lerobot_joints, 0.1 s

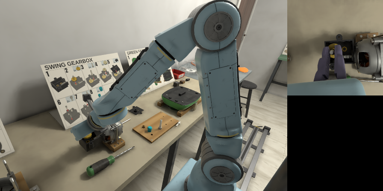R joints -24 13 16 130 -91 27 -79, 462 231 104, 63 7 -77, 11 -99 0, 10. Torso joints 365. Base. Camera 16 458 509, 57 -67 -47, -73 -68 7
{"j1.pos": -23.6, "j2.pos": 13.1, "j3.pos": 16.2, "j4.pos": 129.5, "j5.pos": -91.1, "j6.pos": 27.4, "j7.pos": -78.9, "grip.pos": 14, "t1.pos": 364.8, "forward.pos": 0.0, "left.pos": 0.0, "turn_left.pos": 0.0}

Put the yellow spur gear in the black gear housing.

{"j1.pos": -23.7, "j2.pos": 13.1, "j3.pos": 16.2, "j4.pos": 129.6, "j5.pos": -91.3, "j6.pos": 27.4, "j7.pos": -78.7, "grip.pos": 0, "t1.pos": 364.8, "forward.pos": 0.0, "left.pos": -0.2, "turn_left.pos": 0.0}
